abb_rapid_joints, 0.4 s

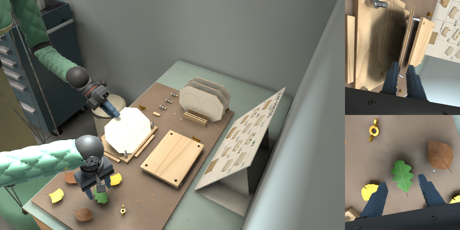R joints 51 34 -77 92 57 -81 75, 737 -122 63, -1 0 -100, -32 -95 0, 56. L joints -15 10 -18 124 -18 -55 116, 597 148 120, 82 1 -57, 57 0 82, 16. Torso joints 933. Base. Camera 1178 -439 888, -35 64 -69, 86 51 3
T_ROB_R: MoveAbsJ [50.6,34.0,-77.0,92.1,57.4,-81.2,75.4], vmax, fine, tool0;
T_ROB_R: g_MoveTo 56.2;
T_ROB_L: MoveAbsJ [-15.2,9.9,-18.3,123.9,-17.7,-55.2,116.2], vmax, fine, tool0;
T_ROB_L: g_MoveTo 15.9;
Set_torso [933.0];
Set_base [0.0,0.0,0.0];

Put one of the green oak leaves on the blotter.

T_ROB_R: MoveAbsJ [50.2,33.7,-77.2,91.3,57.1,-80.5,75.0], vmax, fine, tool0;
T_ROB_L: MoveAbsJ [-16.3,10.2,-18.5,122.7,-18.7,-53.1,117.4], vmax, fine, tool0;
